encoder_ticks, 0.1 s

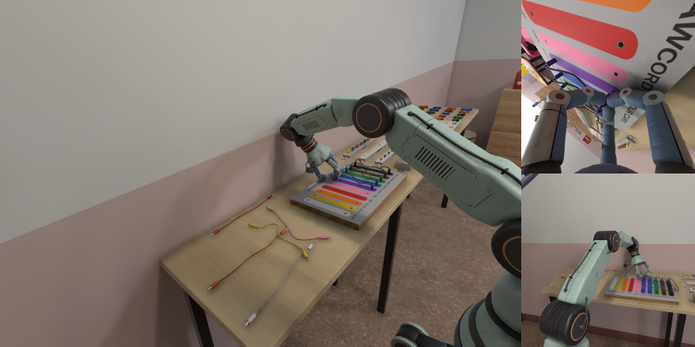R joints 13 43 57 -27 93 13, 502 -235 39, -47 -39 -79, 85 -42 -30, 4, tips 0 -11 133, 6 4 131, -10 7 133. Torso joints 87. Base. Camera 53 584 495, 66 -62 -42, -72 -69 -9
2190,2532,2697,1746,3102,2191,4,0,-11,133,6,4,131,-10,7,133,87,0,0,2048

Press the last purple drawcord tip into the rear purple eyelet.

2192,2523,2710,1757,3086,2193,0,0,-3,127,5,3,131,0,-1,124,87,0,0,2048
